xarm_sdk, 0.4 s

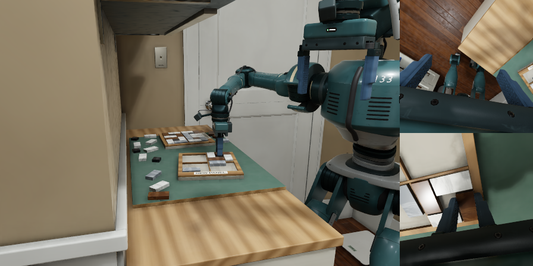R 281 -416 45, 1 0 -100, -59 -80 -1, 28. L 480 96 335, 0 0 -100, 0 -100 0, 110. Base. Camera 1024 361 398, -62 -74 -25, -77 64 -1
right.set_servo_cartesian([280.5, -416.3, 44.5, -179.6, -0.7, -36.4])
right.set_gripper_position(216)
left.set_servo_cartesian([480.4, 96.2, 335.3, -180.0, 0.0, 0.0])
left.set_gripper_position(850)
base.move(0.0, 0.0, 0.0)

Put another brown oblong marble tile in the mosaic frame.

right.set_servo_cartesian([280.5, -416.4, 44.3, -179.6, -0.7, -36.4])
right.set_gripper_position(347)
base.move(-0.1, 0.0, 0.0)
